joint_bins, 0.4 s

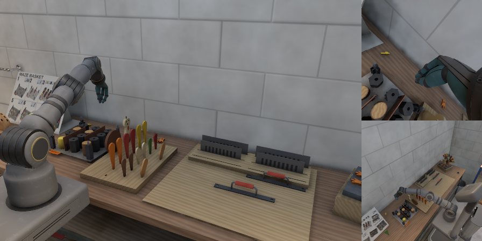R joints -9 64 41 33 -45 59 31, 658 246 203, -13 12 -99, 99 8 -12, 0, tips 12 36 104, 18 44 105, 3 44 104. Torso joints 583. Base. Camera -406 -696 657, 84 40 -38, 43 -90 1

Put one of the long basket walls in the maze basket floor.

162 118 118 168 123 82 125 42 127 118 130 129 139 130 128 136 129 128 128 128 128
